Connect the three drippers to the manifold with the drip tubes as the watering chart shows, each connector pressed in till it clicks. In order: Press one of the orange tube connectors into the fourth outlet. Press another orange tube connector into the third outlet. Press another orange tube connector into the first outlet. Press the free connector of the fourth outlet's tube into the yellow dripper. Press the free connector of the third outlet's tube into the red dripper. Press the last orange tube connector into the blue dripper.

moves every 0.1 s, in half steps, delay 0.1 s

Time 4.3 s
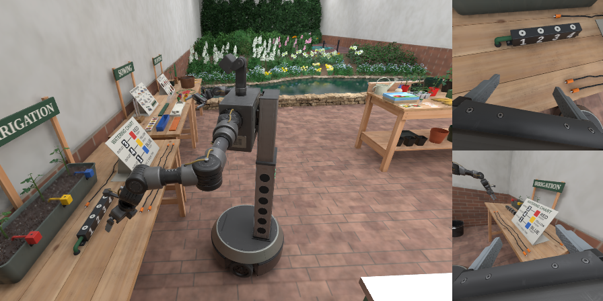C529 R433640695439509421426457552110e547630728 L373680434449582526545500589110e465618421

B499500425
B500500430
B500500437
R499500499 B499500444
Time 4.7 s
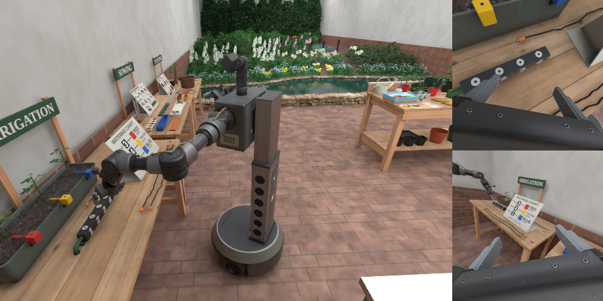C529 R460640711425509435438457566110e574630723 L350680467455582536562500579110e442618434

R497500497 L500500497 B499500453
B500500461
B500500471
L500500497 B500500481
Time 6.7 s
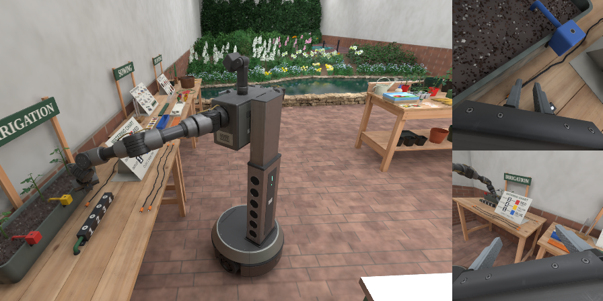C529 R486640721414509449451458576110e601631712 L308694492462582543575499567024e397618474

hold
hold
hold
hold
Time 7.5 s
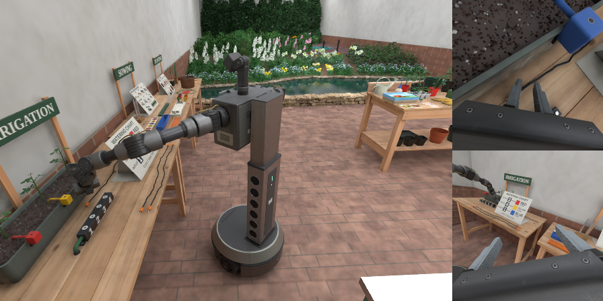C529 R486640720414509449451457576110e601631712 L307700492461582542573500569024e396620476

L496546502
L500534500
L500520497499498501500
L499512501
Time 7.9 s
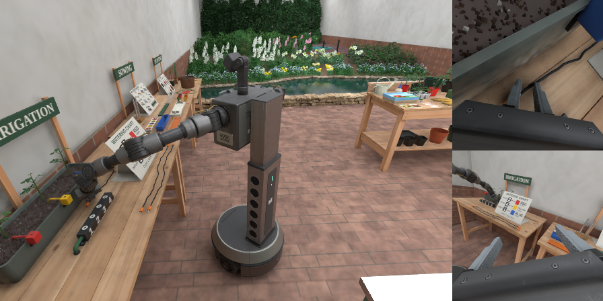C529 R486640720414509449451457576110e601631712 L306709493460582541572500570024e394626479

hold
L501502501
hold
hold
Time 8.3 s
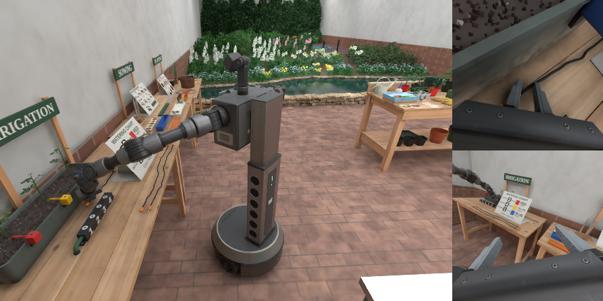C529 R486640720414509449451457576110e601631712 L306710493459582541571501570023e394627479

L500502500500500500476
hold
hold
hold
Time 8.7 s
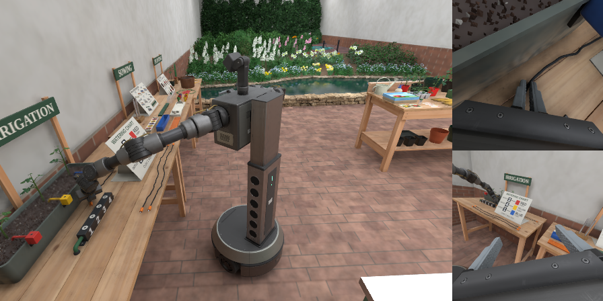C529 R486640721414509449451457576110e601631712 L306710493459582541571501570005e394627479

hold
hold
L501480499
L508456497
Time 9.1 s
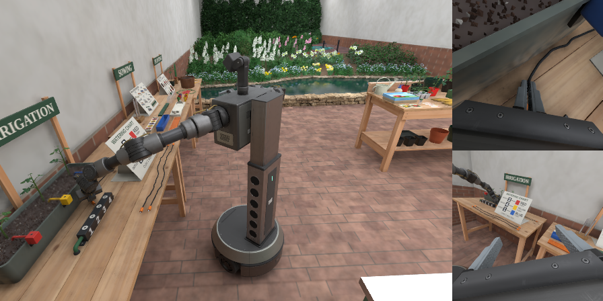C529 R486640720414509449451457576110e601631712 L306709493459582541571500570005e394627479

L529430494
L551418492501504499500
L568422491501516499500
L572438492501528499500
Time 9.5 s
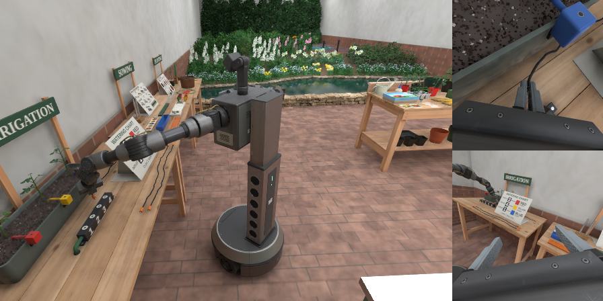C529 R486640720414509449451457576110e601631712 L313696492460582541572501569005e400619469

L573456494501536499500
L575472492500540497500
L580484492499540499500
L583496492500540500500
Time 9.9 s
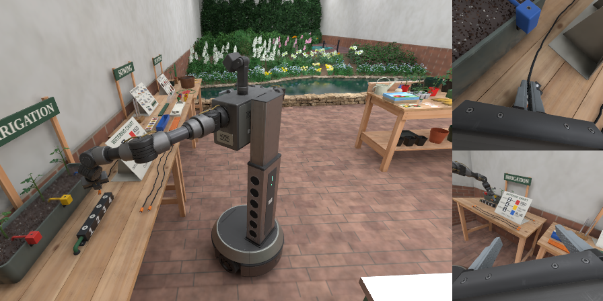C529 R486640720414509449451457576110e601631712 L327688490471582549587500550005e409616460

L582510490501540499500
L580524489501540499500
L576540491501538499500e516508488
L570550491501538499500e507510495
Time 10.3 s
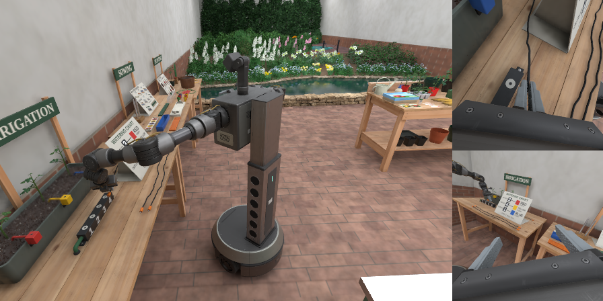C529 R486640720414509449451457576110e601631712 L344690488485582555597501525005e415616455

L562556491500538500500
L553560492499538499500
L544560494499538499500
L534556496500538500500
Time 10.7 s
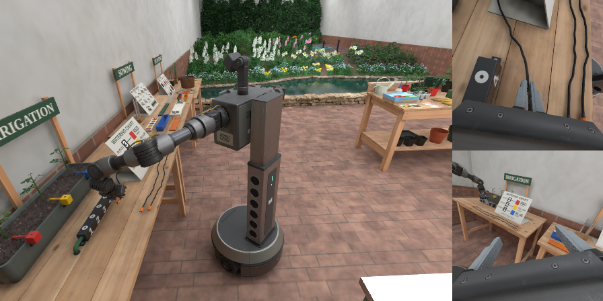C529 R486640720414509449451457576110e601631712 L356702487501582557600500499005e415617455

L520540496500528500500
L510524498500518500500
hold
hold
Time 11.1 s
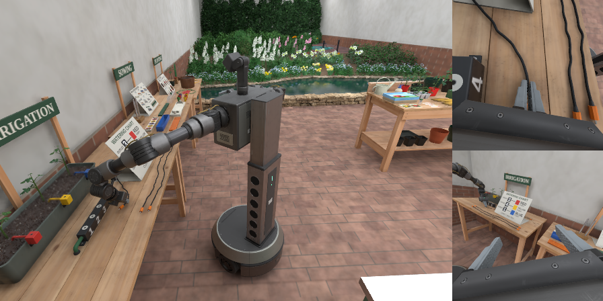C529 R486640720414509449451457576110e601631712 L359709486511582556598500481005e408619460

L500500500
hold
L500500500500502500500
hold
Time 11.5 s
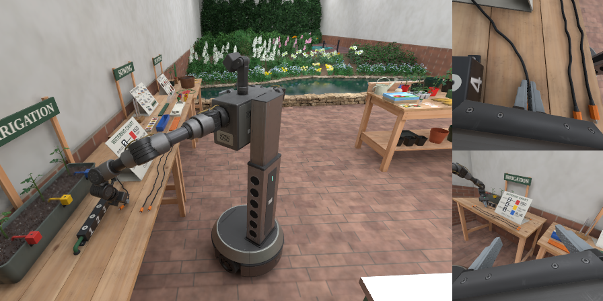C529 R486640720414509449451457576110e601631712 L359709486511582556598500481005e408619461

hold
hold
L500500500500500500519
hold
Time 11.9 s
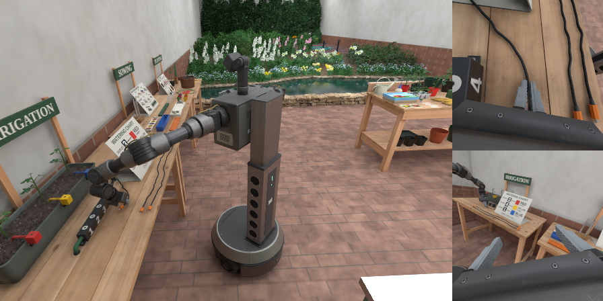C529 R486640720414509449451457576110e601631712 L359709486511582556598500480005e408619461

hold
hold
hold
hold
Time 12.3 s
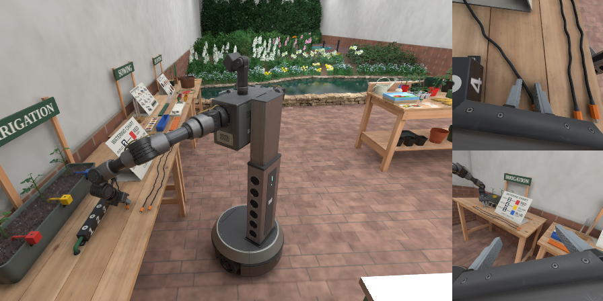C529 R486640720414509449451457576110e601631712 L359709486511582556598500480024e408619461

hold
hold
L500476497
L501452496500496500500
L507434495500486500500
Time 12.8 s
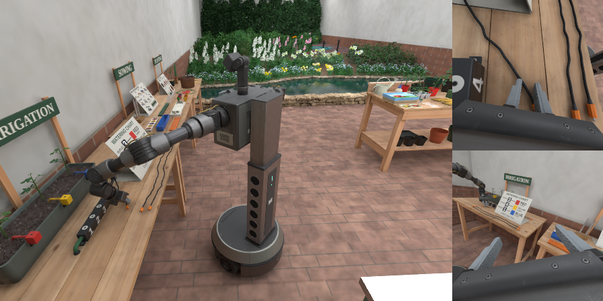C529 R486640720414509449451457576110e601631712 L359706486511582556598500480024e408618461

L514430499500474500500
L523434505500464500500
L534446510500460500500e604522433
L546458518500458500500e610538438
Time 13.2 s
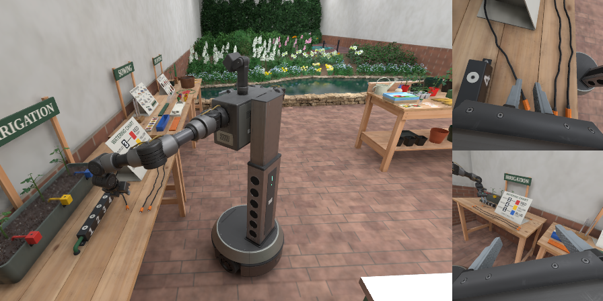C529 R486640720414509449451457576110e601631712 L362693486500582557600500500024e420617451

L558464525501458499500e616538449
L575470530501458499500e620526455
L584474533503462500500
L574482529501470501500
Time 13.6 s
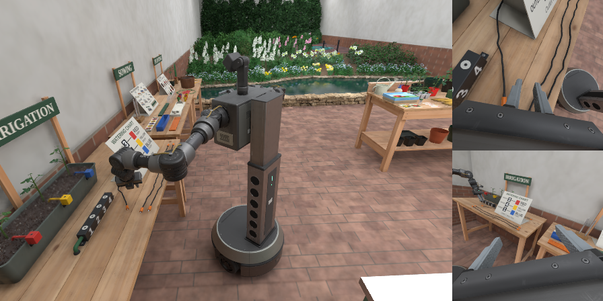C529 R486640720414509449451457576110e601631712 L375687491483583554596500529024e443624440

L548488522503482500500
L523496513501492499500
hold
hold
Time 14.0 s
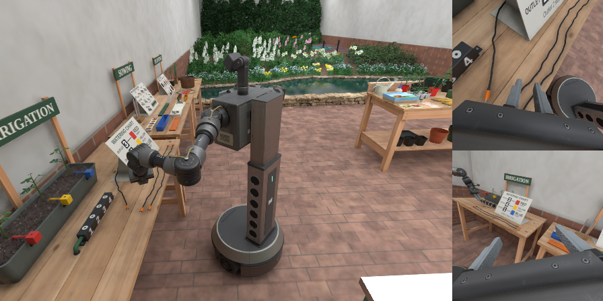C529 R486640720414509449451457576110e601631712 L384684495477582552591501540024e457627436

hold
hold
B500500501
B500500504
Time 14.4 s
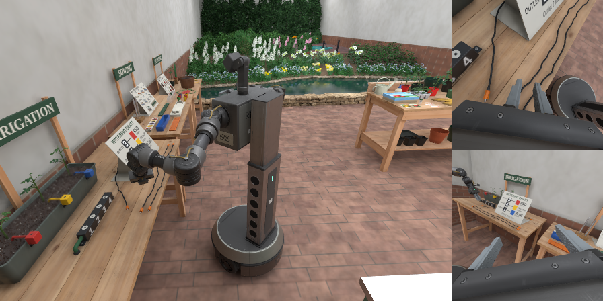C529 R486640720414509449451457576110e601631712 L384684495477582552592500540024e457627436

B499500510
B499500516
L501500499 B499500522
R499500499 L501500499 B498500527
